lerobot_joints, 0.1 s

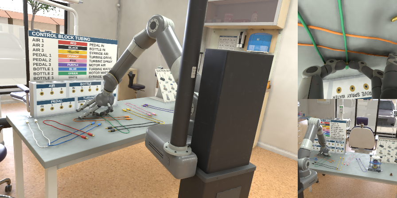R joints -13 35 10 105 -28 18 -58, 673 238 846, 41 15 -90, -13 99 10, 6, tips 0 -16 157, 30 120 161, 0 13 160, -30 123 159. Torso joints 691. Base. Camera -573 540 1283, 87 -44 -24, -43 -90 10
{"j1.pos": -13.3, "j2.pos": 35.5, "j3.pos": 10.3, "j4.pos": 105.0, "j5.pos": -28.5, "j6.pos": 17.6, "j7.pos": -58.3, "grip.pos": 4, "thumb_x.pos": 0.0, "thumb_y.pos": -16.5, "thumb_z.pos": 156.7, "index_x.pos": 30.3, "index_y.pos": 120.4, "index_z.pos": 160.8, "middle_x.pos": 0.0, "middle_y.pos": 12.6, "middle_z.pos": 159.8, "ring_x.pos": -30.3, "ring_y.pos": 122.6, "ring_z.pos": 158.7, "t1.pos": 691.4, "forward.pos": 0.0, "left.pos": 0.0, "turn_left.pos": 0.0}

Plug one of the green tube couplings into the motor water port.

{"j1.pos": -13.1, "j2.pos": 35.8, "j3.pos": 10.5, "j4.pos": 105.0, "j5.pos": -28.3, "j6.pos": 17.3, "j7.pos": -58.2, "grip.pos": 0, "thumb_x.pos": 0.0, "thumb_y.pos": -2.5, "thumb_z.pos": 148.7, "index_x.pos": 30.3, "index_y.pos": 113.4, "index_z.pos": 166.8, "middle_x.pos": 0.0, "middle_y.pos": -11.1, "middle_z.pos": 144.2, "ring_x.pos": -30.3, "ring_y.pos": 114.6, "ring_z.pos": 164.7, "t1.pos": 691.2, "forward.pos": 0.0, "left.pos": 0.0, "turn_left.pos": 0.0}
